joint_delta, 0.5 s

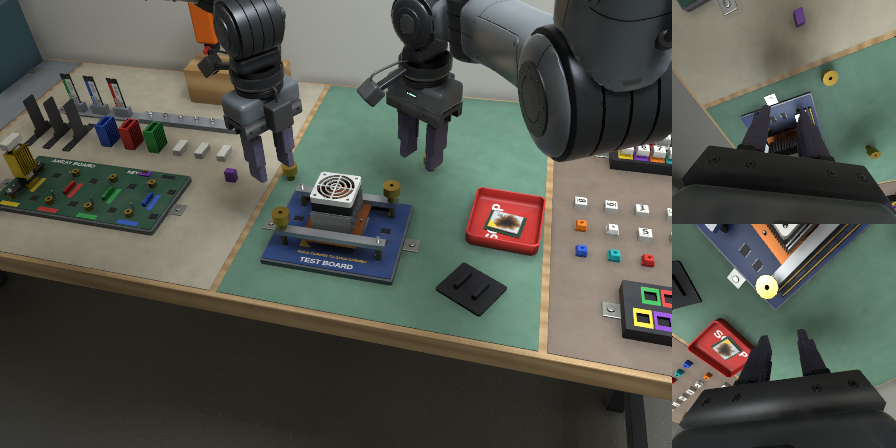R joints 3 5 -24 81 -37 -80 91, 384 -97 86, 0 0 -100, 51 86 0, 38. L joints 24 27 -65 90 -69 -55 8, 303 105 96, 0 0 -100, 86 -51 0, 38. Torso joints 774. Base. Camera -335 -205 608, 70 24 -67, 28 -96 -6

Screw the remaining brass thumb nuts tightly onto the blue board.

R716538347266331678114500 L455422681342579454857500
